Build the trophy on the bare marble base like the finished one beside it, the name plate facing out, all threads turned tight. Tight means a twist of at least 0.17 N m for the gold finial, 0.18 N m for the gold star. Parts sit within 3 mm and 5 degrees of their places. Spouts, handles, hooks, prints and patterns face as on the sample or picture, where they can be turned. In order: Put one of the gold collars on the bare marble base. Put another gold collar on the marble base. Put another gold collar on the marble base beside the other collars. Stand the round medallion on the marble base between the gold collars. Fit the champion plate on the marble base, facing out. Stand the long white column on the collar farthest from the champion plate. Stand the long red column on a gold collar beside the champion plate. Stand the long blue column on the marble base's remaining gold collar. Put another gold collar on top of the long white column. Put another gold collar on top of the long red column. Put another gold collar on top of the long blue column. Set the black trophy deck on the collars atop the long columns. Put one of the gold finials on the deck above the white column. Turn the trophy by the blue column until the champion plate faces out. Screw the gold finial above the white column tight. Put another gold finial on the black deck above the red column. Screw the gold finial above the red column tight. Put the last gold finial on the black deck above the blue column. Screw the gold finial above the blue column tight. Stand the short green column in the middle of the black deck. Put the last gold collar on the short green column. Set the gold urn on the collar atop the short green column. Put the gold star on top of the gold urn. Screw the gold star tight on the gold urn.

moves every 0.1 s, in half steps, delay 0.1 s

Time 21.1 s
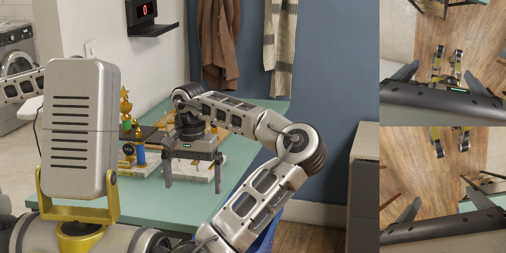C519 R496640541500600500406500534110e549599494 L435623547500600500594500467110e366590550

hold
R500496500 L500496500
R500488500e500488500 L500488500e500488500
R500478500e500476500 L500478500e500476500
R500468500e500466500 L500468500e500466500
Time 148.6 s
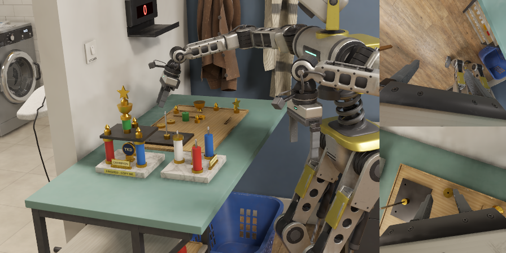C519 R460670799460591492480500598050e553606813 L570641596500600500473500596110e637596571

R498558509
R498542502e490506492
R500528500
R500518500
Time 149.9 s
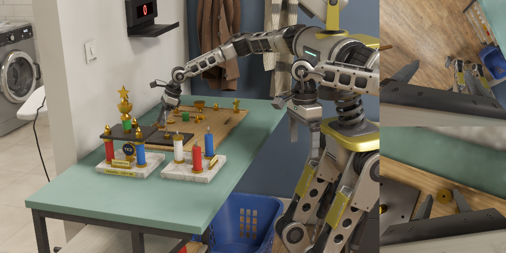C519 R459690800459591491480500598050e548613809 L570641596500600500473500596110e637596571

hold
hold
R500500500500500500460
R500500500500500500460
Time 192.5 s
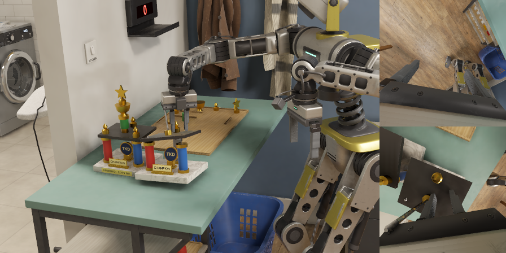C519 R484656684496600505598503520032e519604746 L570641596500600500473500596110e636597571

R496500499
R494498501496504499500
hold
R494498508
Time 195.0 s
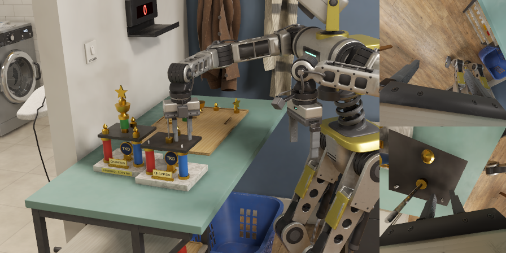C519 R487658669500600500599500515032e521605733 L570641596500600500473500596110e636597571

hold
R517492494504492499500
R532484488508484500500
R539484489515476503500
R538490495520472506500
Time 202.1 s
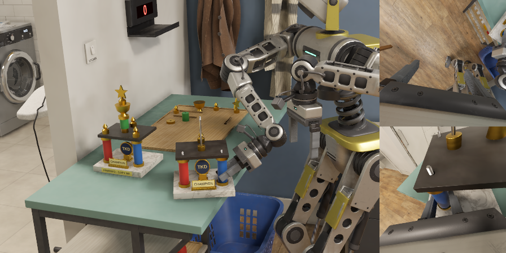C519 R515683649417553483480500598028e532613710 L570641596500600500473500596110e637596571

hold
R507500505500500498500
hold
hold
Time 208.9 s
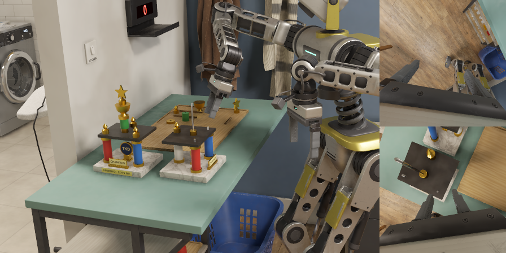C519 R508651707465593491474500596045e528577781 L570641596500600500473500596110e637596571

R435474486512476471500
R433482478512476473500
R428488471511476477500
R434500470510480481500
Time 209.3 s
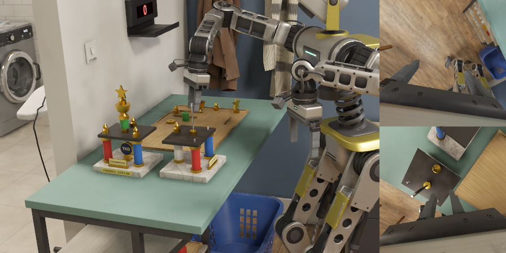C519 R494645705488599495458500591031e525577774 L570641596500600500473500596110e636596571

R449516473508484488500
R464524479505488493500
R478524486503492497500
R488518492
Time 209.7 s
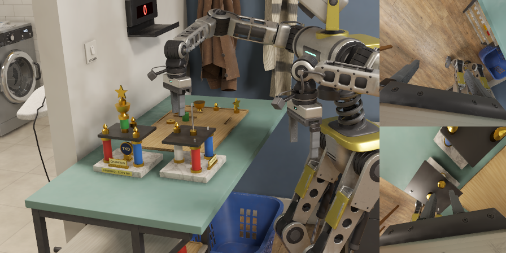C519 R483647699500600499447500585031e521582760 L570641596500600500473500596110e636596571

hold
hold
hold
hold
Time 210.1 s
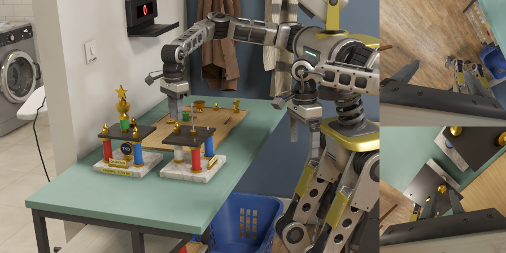C519 R482649698500600500445500584031e520583757 L570641596500600500473500596110e636596571

R500500500
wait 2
R500520500500496500500
R500538498500494500500
R500546498500494498500
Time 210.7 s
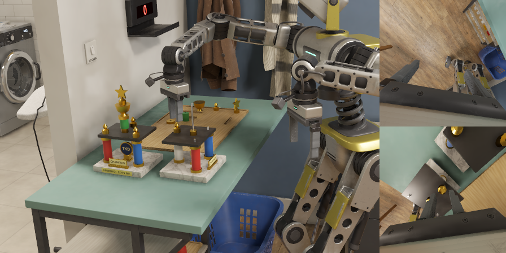C519 R482652698500600500444500583031e520584757 L570641596500600500473500596110e636596571

R500540500500494500500
R500532500
R502522500
hold
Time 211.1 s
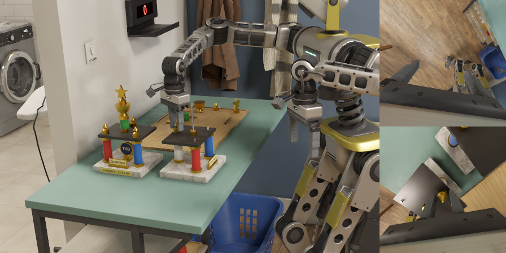C519 R481660698500600500441500581031e519588757 L570641596500600500473500596110e636596571

R500504500
hold
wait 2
R500500500500500500468
hold
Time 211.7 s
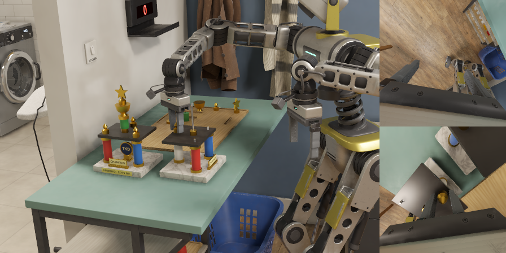C519 R481661697500600500441500581031e519589756 L570641596500600500473500596110e636596571

hold
hold
R500500500500506500500
R500500500500544500500e502490498
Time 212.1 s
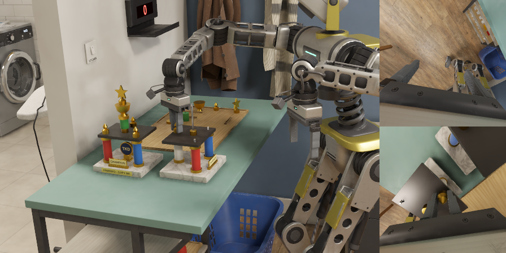C519 R482661697500600500442500581023e519589756 L570641596500600500473500596110e636596571

R500500500500588500500
R500500500500608500500
R500500500500610500500
R500500500500610500500
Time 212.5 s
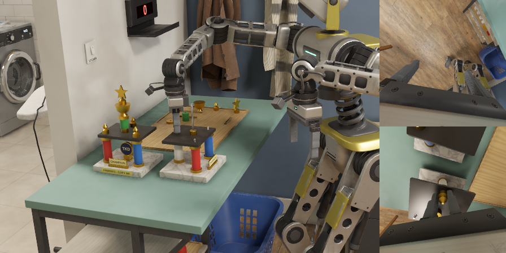C519 R481661697500600500501500600023e520587756 L570641596500600500473500596110e636596571

R500500500500610500500
R500500500500610500500e503484495
R500500500500608500500
R500500500500598500500
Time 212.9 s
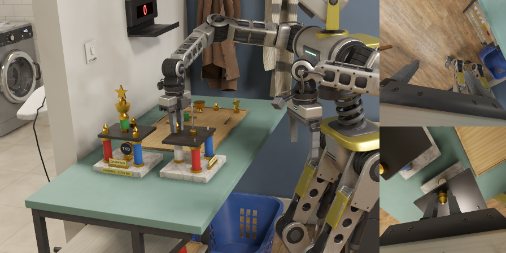C519 R482661698500600500574500567023e520585755 L570641596500600500473500596110e637596571

R500500500500584500500
R500500500500562500500
R500500500500538500510
R500500500500518500509
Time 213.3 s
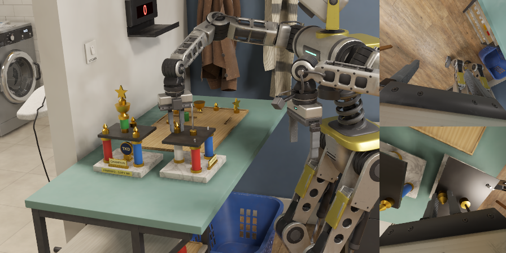C519 R482661698500600500598500519023e520583754 L570641596500600500473500596110e637596571

hold
hold
R500500500500492500500
R500500500500456500500
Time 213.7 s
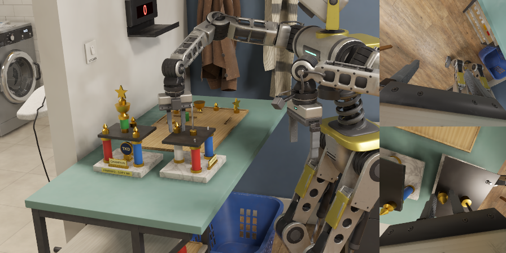C519 R482661698500600500599500514032e520583754 L570641596500600500473500596110e637596571

R500500500500416500500
R500500500500398500500
R500500500500394500500
R500500500500394500500
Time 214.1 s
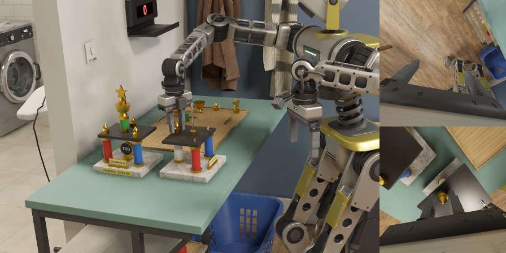C519 R482661698500600500573500568032e520585755 L570641596500600500473500596110e637596571

R500500500498394500500
R500500500498394500500e498504500
R500502500500394500500
R500500498500394500500
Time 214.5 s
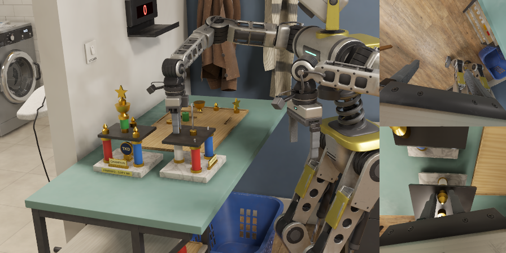C519 R482661698500600500502500600032e520587756 L570641596500600500473500596110e637596571

R500500500500402500500
R500500500500440500500
R500500500500478500500
R500500500
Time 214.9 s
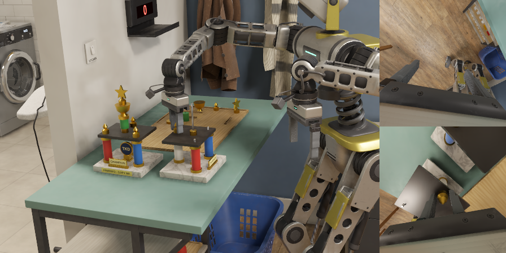C519 R482661697500600500448500586032e519588756 L570641596500600500473500596110e637596571

R500500500500500500468
hold
R500500500
hold
R500500500500508500500
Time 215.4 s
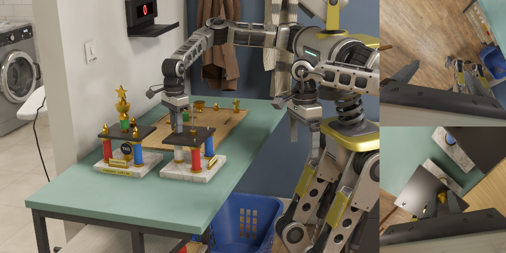C519 R482661697500600500448500585023e519588756 L570641596500600500473500596110e636596571

R500500500500542500500
R500500500500580500500
R500500500500598500500
R500500500500600500500
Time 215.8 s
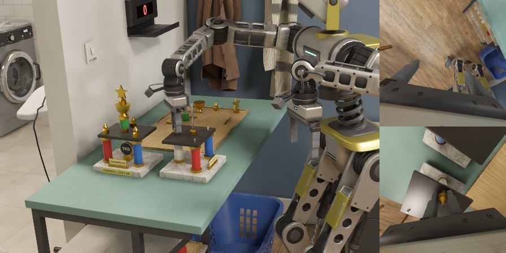C519 R482661697500600500476500597023e519588756 L570641596500600500473500596110e637596571

R500500500500600500500e501488494
R500500500500602500500
R500500500500602500500
R500500500500600500500
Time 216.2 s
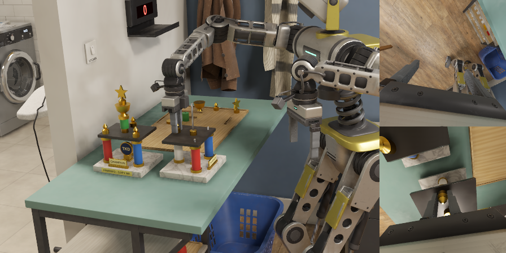C519 R482661698500600500549500587023e520586755 L570641596500600500473500596110e637596571

R500500500500590500500
R500500500500578500500
R500500500500556500500
R500500500500534500510
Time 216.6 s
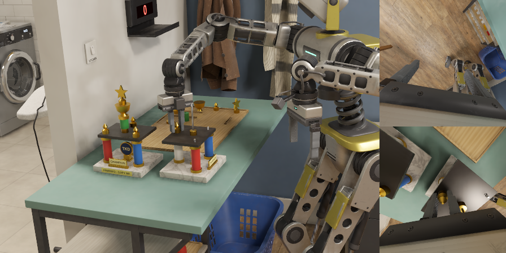C519 R482661698500600500593500538023e520584755 L570641596500600500473500596110e637596571

R500500500500516500509
hold
hold
hold
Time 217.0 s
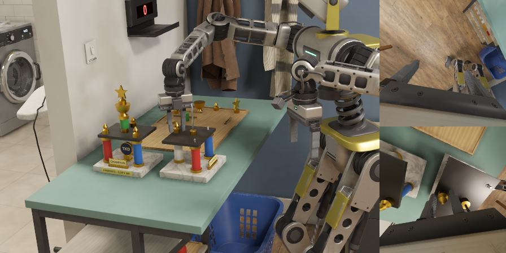C519 R482661698500600500597500522032e520584755 L570641596500600500473500596110e637596571

hold
R500500500500458500500
R500500500500416500500e497504497
R500500500500400500500
R500500498500400500500
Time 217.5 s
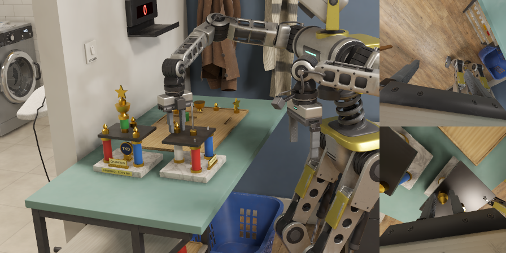C519 R482661698500600500581500558032e520584755 L570641596500600500473500596110e637596571

R500500500500400500500
R500500500500398500500
R500500500500398500500
R500500500500400500500
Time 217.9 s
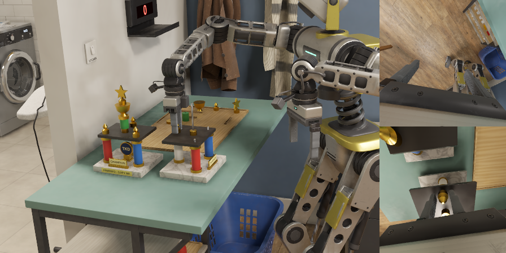C519 R482661697500600500519500598032e520586756 L570641596500600500473500596110e637596571

R500500502500400500500
R500500500500406500500
R500500500500440500500
R500500500500478500500
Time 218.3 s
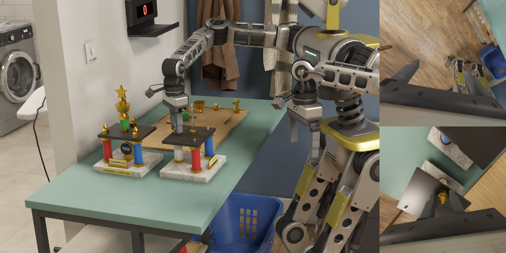C519 R482661697500600500452500587032e519589756 L570641596500600500473500596110e637596571

hold
R500502500500500500468
hold
R500500500
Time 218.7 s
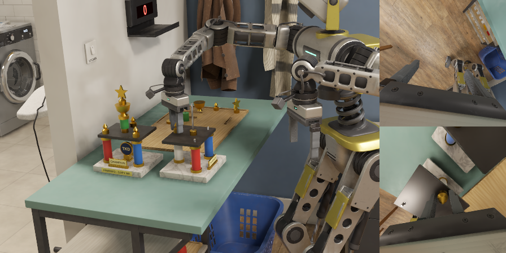C519 R482661697500600500448500585023e519589756 L570641596500600500473500596110e637596571

hold
R500500500500508500500
R500500500500542500500e502490498
R500500500500580500500
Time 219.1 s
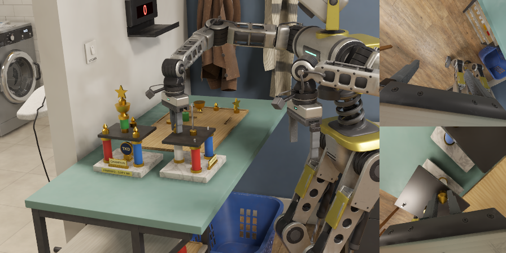C519 R482661697500600500453500588023e519589756 L570641596500600500473500596110e637596571

R500500500500598500500
R500500500500600500500
R500500500500600500500
R500500500500602500500
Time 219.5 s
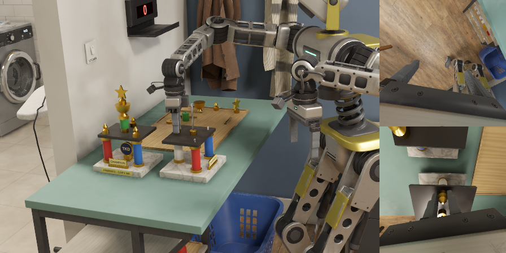C519 R482661697500600500522500597023e520587756 L570641596500600500473500596110e637596571

R500500500500602500500
R500500500500600500500e503484493
R500500500500590500500
R500500500500578500500
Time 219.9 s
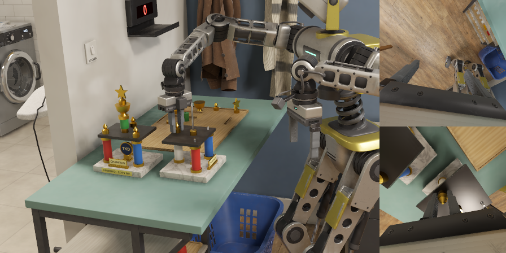C519 R482661698500600500583500556023e520585755 L570641596500600500473500596110e637596571

R500500500500556500500
R500500500500534500510
R500500500500516500509
hold
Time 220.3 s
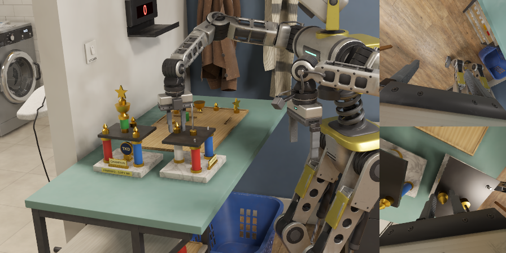C519 R482661698500600500597500523033e520583754 L570641596500600500473500596110e637596571

hold
R500500500500492500500
R500500500500458500500
R500500500500420500500
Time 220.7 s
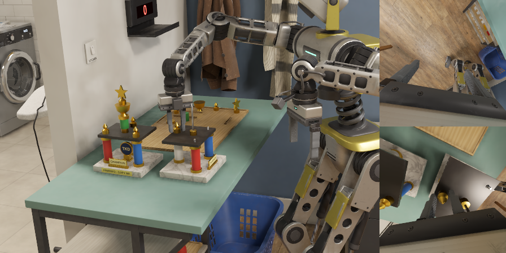C519 R482661697500600500596500528032e520583754 L570641596500600500473500596110e637596571

R500500500500402500500
R500500500500400500500
R500502500500400500500
R498500500500398502500
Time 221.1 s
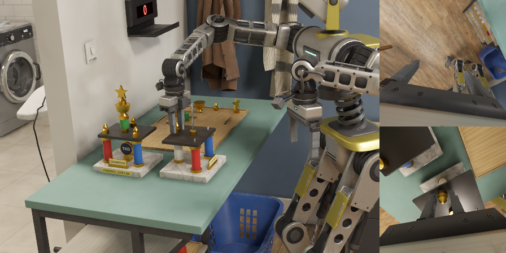C519 R482661697501600500554500584032e520586755 L570641596500600500473500596110e637596571

R500500500500398500500
R500500500500400500500
R500500500500400500500e500502502
R500500500500406500500
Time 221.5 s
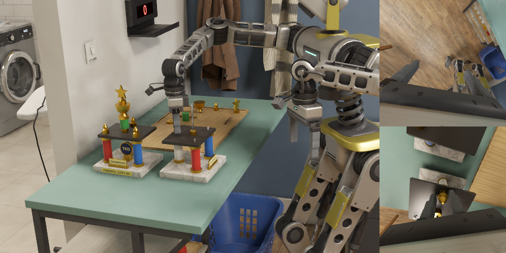C519 R481661697500600500482500598032e519588756 L570641596500600500473500596110e637596571

R500500500500440500500
R500500500500478500500
hold
R500500500500500500468
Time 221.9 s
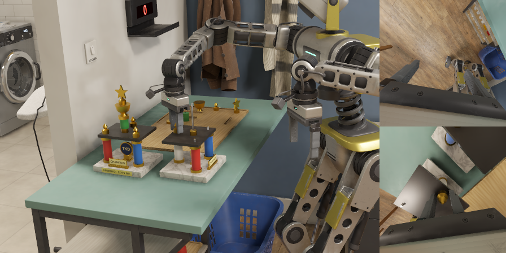C519 R482661698500600500448500585032e519588756 L570641596500600500473500596110e637596571

R500500500
hold
hold
R500500500500508500500
R500500500500542500500
